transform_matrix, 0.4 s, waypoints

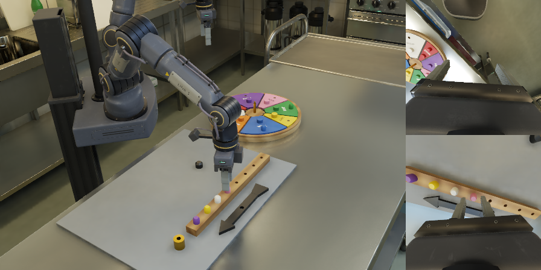R 334 -641 912, 0 0 -100, 37 93 0, 35. L 413 113 1078, 0 0 -100, 0 100 0, 110. Base. Camera 147 -1597 1666, 11 85 -52, 98 -17 -6
right matrix: -0.931 0.366 0.000 0.334 0.366 0.931 -0.001 -0.641 0.000 -0.001 -1.000 0.912; gripper: 0.035
left matrix: -1.000 0.000 -0.002 0.413 0.000 1.000 0.002 0.113 0.002 0.002 -1.000 1.078; gripper: 0.110
base: 0.000 0.000 0.000

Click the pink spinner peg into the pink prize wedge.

right matrix: -0.931 0.366 0.000 0.334 0.366 0.931 -0.001 -0.640 0.000 -0.001 -1.000 0.892
left matrix: -1.000 0.000 0.000 0.413 0.000 1.000 0.002 0.113 0.000 0.002 -1.000 1.078
